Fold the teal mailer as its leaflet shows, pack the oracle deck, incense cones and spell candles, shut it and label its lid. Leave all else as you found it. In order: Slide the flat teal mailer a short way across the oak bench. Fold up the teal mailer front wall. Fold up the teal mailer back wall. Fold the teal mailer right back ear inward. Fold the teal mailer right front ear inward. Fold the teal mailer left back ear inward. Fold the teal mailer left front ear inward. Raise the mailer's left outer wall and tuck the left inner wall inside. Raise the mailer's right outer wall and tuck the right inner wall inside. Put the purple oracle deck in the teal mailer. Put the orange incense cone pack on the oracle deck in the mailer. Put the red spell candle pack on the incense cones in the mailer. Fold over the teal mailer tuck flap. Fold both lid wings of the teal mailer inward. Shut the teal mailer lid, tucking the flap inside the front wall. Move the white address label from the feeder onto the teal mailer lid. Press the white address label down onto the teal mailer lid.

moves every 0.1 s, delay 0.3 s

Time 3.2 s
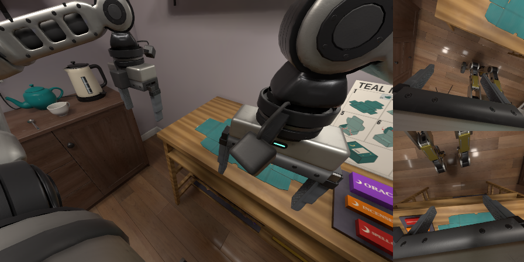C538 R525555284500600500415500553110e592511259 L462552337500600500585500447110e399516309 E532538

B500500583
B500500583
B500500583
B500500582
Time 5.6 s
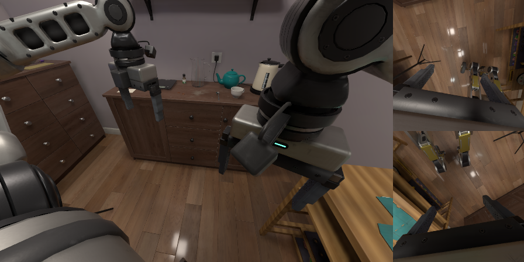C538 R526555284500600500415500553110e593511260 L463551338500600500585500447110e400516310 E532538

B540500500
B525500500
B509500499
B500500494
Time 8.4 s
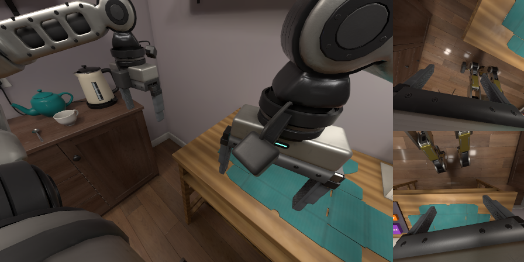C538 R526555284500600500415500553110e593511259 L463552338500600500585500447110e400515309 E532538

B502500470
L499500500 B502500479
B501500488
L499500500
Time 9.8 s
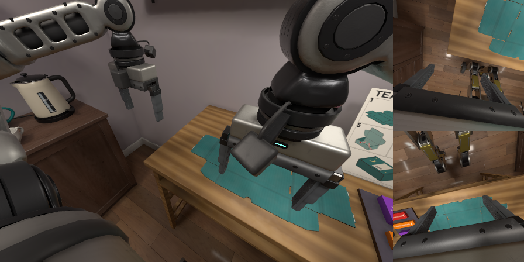C538 R525555284500600500415500552110e592511260 L463551337500600500585500448110e399515309 E531538

E372508
E375508
E393506
E426505
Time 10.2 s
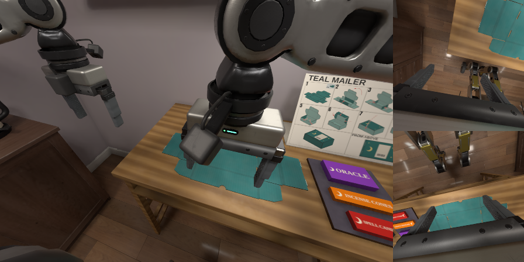C539 R508555290500600500403500524110e579511286 L432551321500600500597500476110e380515275 E514539

hold
hold
hold
hold
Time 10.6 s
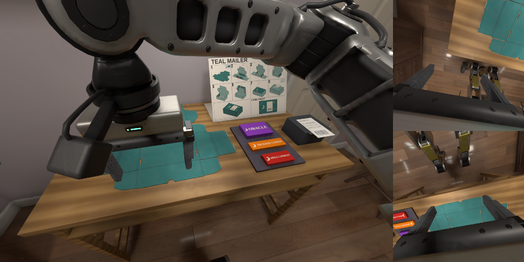C541 R479554287500600500403500476110e544510317 L398550280500600500597500524110e373514214 E486541

hold
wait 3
R498501501500499501500
R496501503501498502500
R493502505501496504500
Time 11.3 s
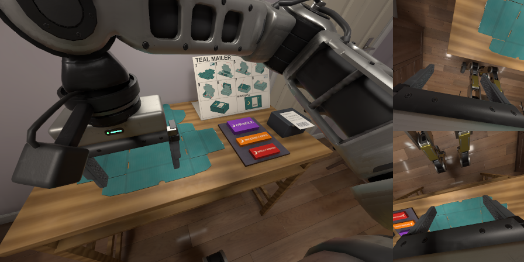C541 R476554286500600500404500471110e539510319 L395550274500600500596500529110e374514207 E483541

R490503507502494506500
R486503510502493508500
R483503512503491509500
R481504514505489510500
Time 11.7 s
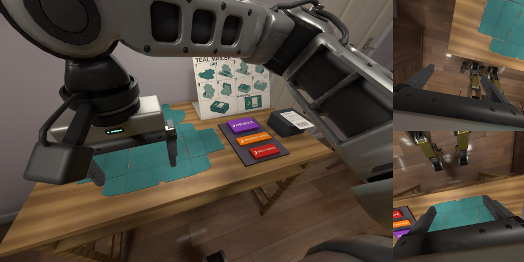C541 R474555287496600501406496466110e539511320 L395550274500600500596500529110e374514207 E483541

R479504516507488512500
R477503518508487513500
R476501521510485514500e506516504
R475499524513483515500e506519504
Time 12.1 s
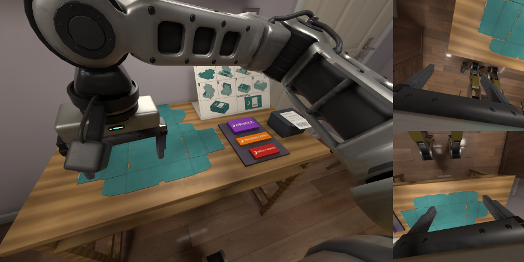C541 R466557293481598505413486453110e540514321 L395550274500600500596500529110e374514207 E483541

R474498526516482515500e508518504
R474496527519481515500e508517503
R475494529522481514500e509519503
R476492530525481513500e507520502
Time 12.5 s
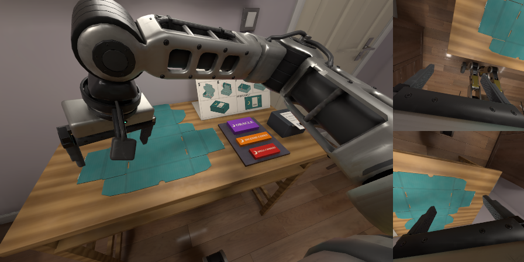C541 R456557302459590514431479431110e543521322 L395550274500600500596500529110e374514207 E483541

R478489531529481513500e509521502
R481487530533480512500e511523501 Le500500499
R484486529536481510500e511523500
R487485528540482508500e512525499
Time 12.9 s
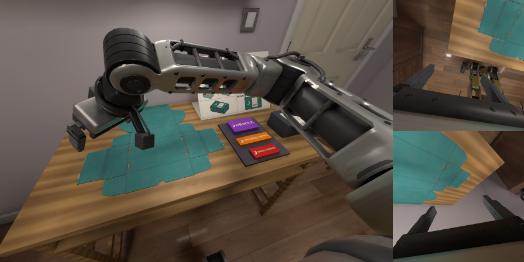C541 R445554315436572527457496410110e546529324 L395550274500600500596500529110e374514207 E483541

R491484525544484506500e512525498
R495483522546486504500e513524497
R497483517548487502500e512523496
R499482514550489501500e512523495
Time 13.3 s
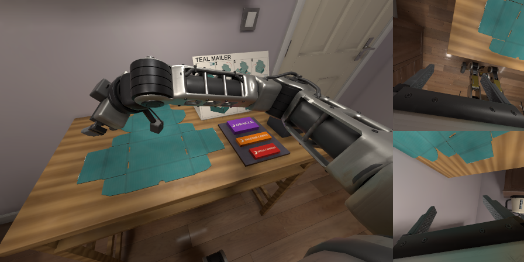C541 R438548328419544539482544412110e551538324 L395550274500600500596500529110e374514207 E483541

R501483508552491500500e513520495
R503482503552492499500e513517495
R503483497551493499500e512515495
R503485493550493499500e512510496
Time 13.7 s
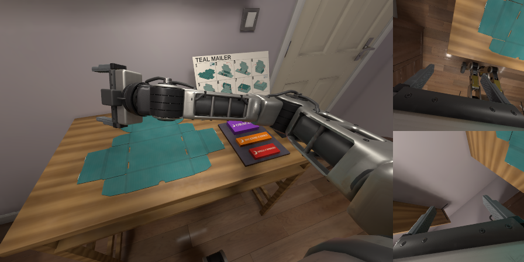C541 R437540334410511543493592462110e556548322 L395550274500600500596500529110e374514207 E483541

R502490488549492497500e510508496
R502496486547491495500e509505497
R501504485545489493500e508500499
R502514486543488490500
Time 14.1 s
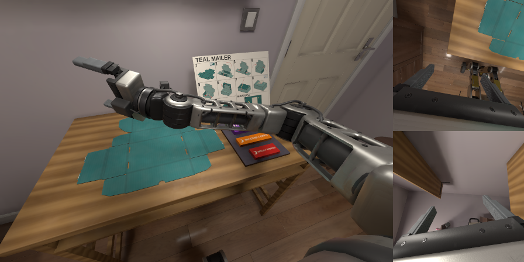C541 R439534333406484529496593536110e561553320 L395550274500600500596500529110e374514207 E483541

R503524489540489487500
R505532496537490483500e506493501
R509540504535491479500e506493501
R514546513532493476500e506492501
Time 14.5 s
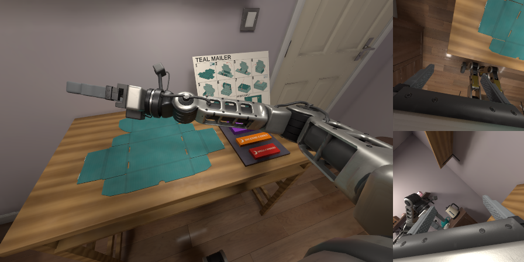C541 R439537326401486502494551586110e565554319 L395550274500600500596500529110e374514207 E483541

R519549521530494475500e506491501
R524549529528496474500e505492501
R529547535525499473500e506494500
R535543540523501472500e506493500
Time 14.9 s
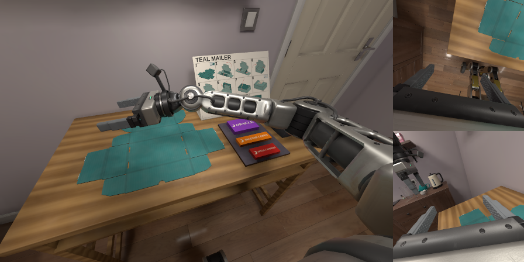C541 R444555329403520491491504600110e568551320 L395550274500600500596500529110e374514207 E483541

R540538543521502472500e503493501
R542532543519504473500e505494500
R544525543516505475500e504495500
R545519541514506476500e504494500
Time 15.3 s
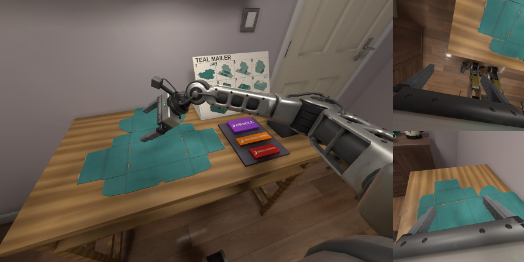C541 R458575345419559504485472595110e570549320 L395550274500600500596500529110e374514207 E483541

R544514538513507478500e503496500
R542509534511507480500e503496500
R540505529509507482500e502497500
R536502525508507484500e502496500
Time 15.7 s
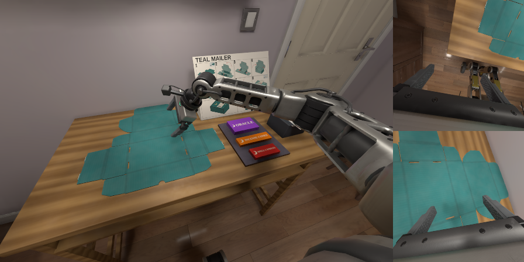C541 R477585363447581526478457588110e572546320 L395550274500600500596500529110e374514207 E483541

R531500521507506487500e502496500
R527499517505505489500e502497500
R522499513504505491500e501499500
R515499509503504494500
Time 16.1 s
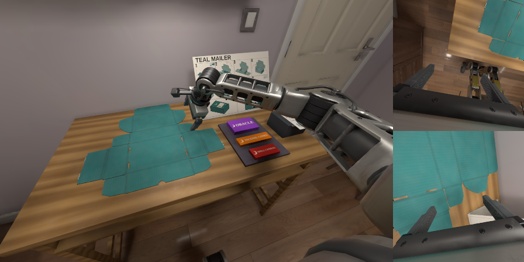C541 R494587376472587541475452584110e573545320 L395550274500600500596500529110e374514207 E483541

R509499505502502496500
hold
hold
hold
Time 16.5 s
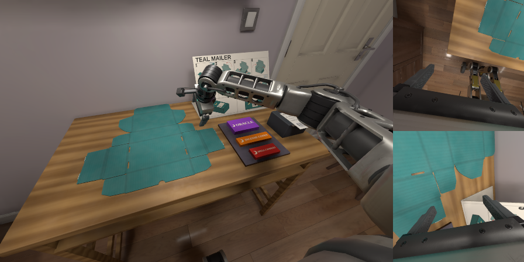C541 R502587381484587547475450583110e574544320 L395550274500600500596500529110e374514207 E483541

hold
hold
hold
R499500500
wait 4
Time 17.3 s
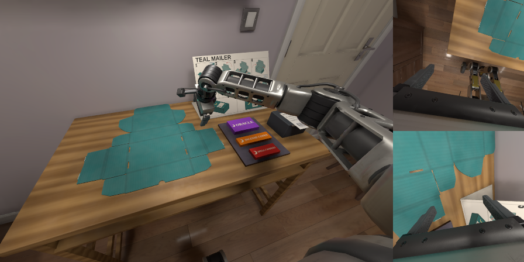C541 R503587381485587548474450583110e574543320 L395550274500600500596500529110e374514207 E483541

L498500502501500501500
L496501506502500502500
L494502510503500503500
L492502513505500505500
L489501516507500506500
L487501520508500507500
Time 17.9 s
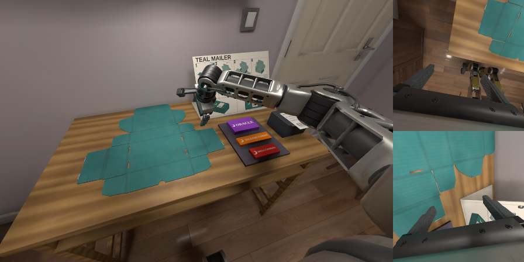C541 R503587381485587548474450583110e574543320 L394550275499600501596501529110e374514207 E483541

L484501524508501509500
L482500527510502510500
L481498529511502511500e499501508
L480496532512503513500e499501510
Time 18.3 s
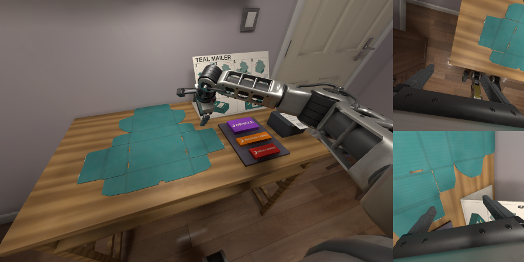C541 R503587381485587548474450583110e574543320 L390551282490599511595506530110e374513209 E483541

L479495536513505515500e499500509
L479492538514506516500e500499510
L481488540514508517500e499502511
L483486542515510518500
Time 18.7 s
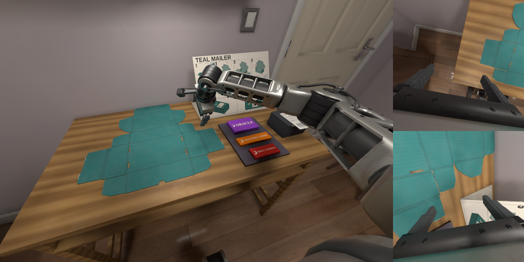C541 R503587381485587548474450583110e574543320 L381551295475593526594518528110e374512212 E483541

L486483544515512520500
L491480545515514521500
L497479546514516522500e500504515
L504479545514518523500e500507517
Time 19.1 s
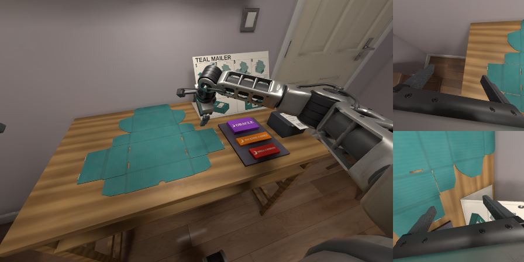C541 R503587381485587548474450583110e574544320 L373546312458577548591536523110e374513217 E483541

L511479544513520524500e500507516
L519479543512521525500e500507516
L528482541512523526500e500509516
L536486537511525526500e501511517
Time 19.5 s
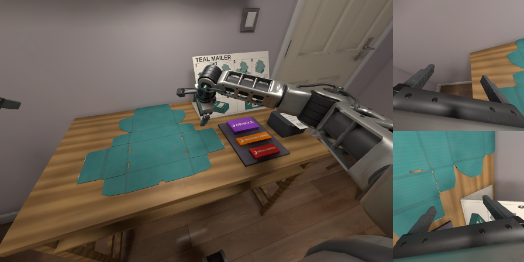C541 R503587381485587548474450583110e574543320 L371537332451549572579560513110e374513224 E483541

L543491533509526527500e501512516
L550496528508527528500e502513518
L555501522507527530500e502514517
L559506516507528531500
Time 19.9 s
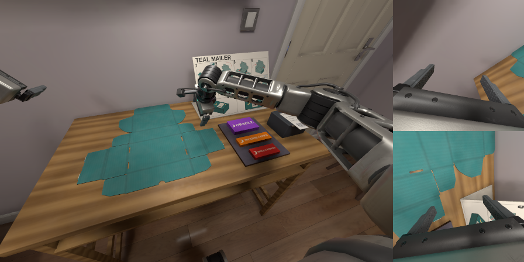C541 R503587381485587548474450583110e574543320 L383530349466519592554584502110e375517231 E483541

L561510510506528533500
L560515504506528535500
L557519499507528537500
L551524495507527540500
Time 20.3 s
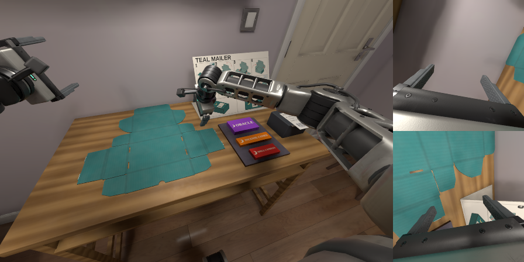C541 R503587381485587548474450583110e574544320 L406530359502501600512599499110e375523239 E483541

L545528492507525541500
L536532490507524542500
Re500500500 L527536489507523543500e504511510
Re500500500 L516538490507521543500e504511509
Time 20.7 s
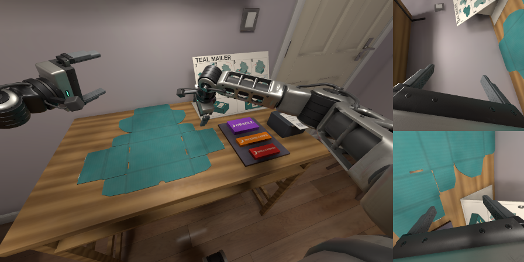C541 R503587381485587548474450583110e574544320 L430538359541504591459590514110e377528245 E483541

L506540492506519542500e505509509
L497539493505518541500e505508508
L489538495504517540500e505509509
L481536497503515538500e504509506
